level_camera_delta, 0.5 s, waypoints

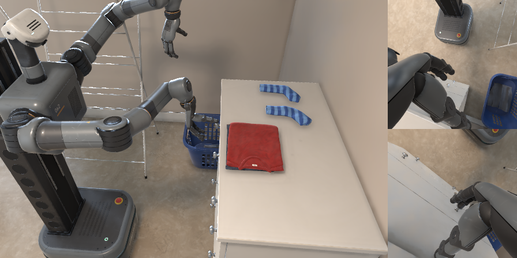R 56 821 909, 85 52 -8, -52 85 4, 93, tips 15 -7 124, 29 101 125, 6 104 127, -17 99 123. L -74 581 1205, 43 79 42, 56 -61 57, 90, tips 16 7 124, 28 -100 125, 6 -100 125, -17 -100 121. Camera 931, 0 67 74, 100 1 0

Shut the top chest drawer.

R451491504501500507503t502493498i500504499m500503499r499508498 L500500500500500500499t500500500i500501500m500500500r500500500
